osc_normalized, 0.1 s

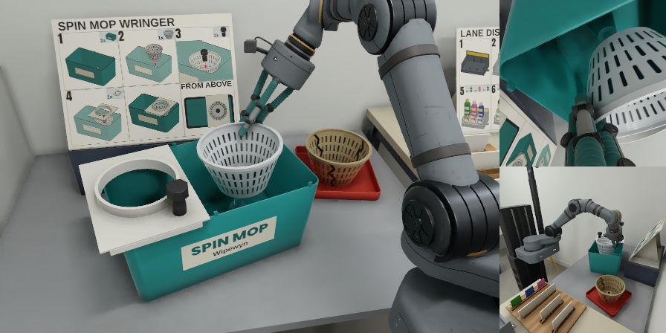R 569 344 226, -9 55 -83, -84 -49 -23, 12. Camera -190 466 691, 79 -14 -59, -16 -99 2

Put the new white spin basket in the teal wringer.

[0.000, 0.007, -0.023, 0.028, -0.007, 0.000, 0.99]
